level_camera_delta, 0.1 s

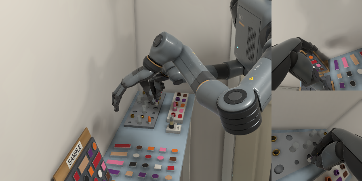R 64 747 1542, 0 100 -1, -46 1 89, 0, tips 17 38 123, 24 53 123, 6 55 125, -13 40 60. L -27 548 1093, 0 100 0, 100 0 6, 96, tips 17 13 122, 29 -106 123, 6 -107 125, -18 -107 121. Base. Camera 821, -2 42 91, 100 4 0

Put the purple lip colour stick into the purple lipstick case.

R543499533500500500500t500510496i500497499m500493497r500501497 L501500500500500500500 B500500500
